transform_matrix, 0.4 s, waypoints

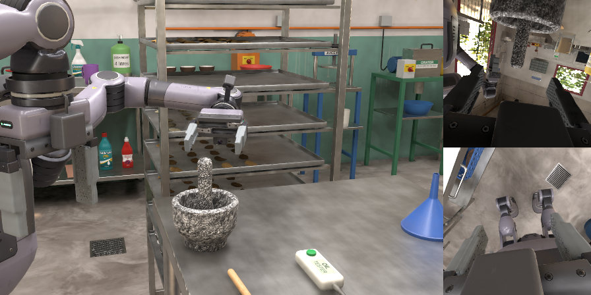R 340 25 221, 0 0 -100, 0 -100 0, 94. L 278 492 181, 32 -91 -26, 94 34 -1, 94. Camera 765 -331 436, -48 84 -26, 87 49 0
right matrix: 1.000 0.001 0.000 0.340 0.001 -1.000 0.001 0.025 0.000 -0.001 -1.000 0.221; gripper: 0.094
left matrix: -0.094 0.941 0.325 0.278 0.238 0.338 -0.911 0.492 -0.967 -0.008 -0.255 0.181; gripper: 0.094

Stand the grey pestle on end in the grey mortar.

done
